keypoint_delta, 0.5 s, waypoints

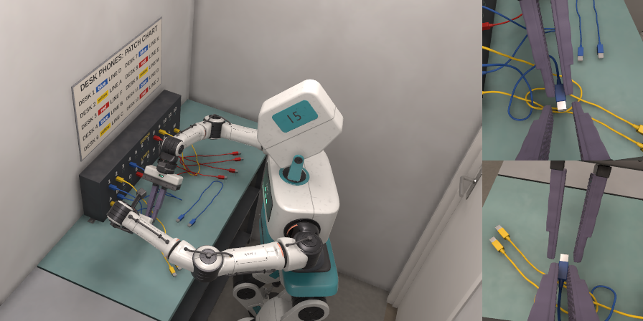R -160 1350 1193, -22 82 -52, -93 -1 37, 13. L -174 1359 1156, 20 81 55, 93 1 -36, 28. Camera 1472, 8 66 75, 99 -12 0

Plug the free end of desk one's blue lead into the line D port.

R500500500488500505512500495 L502478480490501503497501496
